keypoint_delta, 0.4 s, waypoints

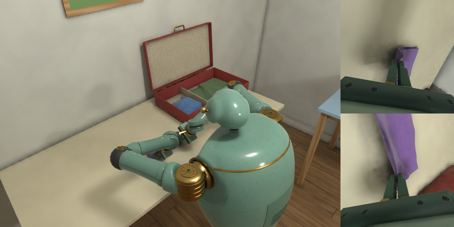R 23 994 1155, -37 82 44, -53 -58 63, 6. L -111 995 1040, -37 82 44, -52 -58 63, 4. Base. Camera 1037, -2 57 82, 100 4 0

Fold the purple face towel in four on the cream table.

R518512477495498504492490509 L519512478496495504491491510 B500500500
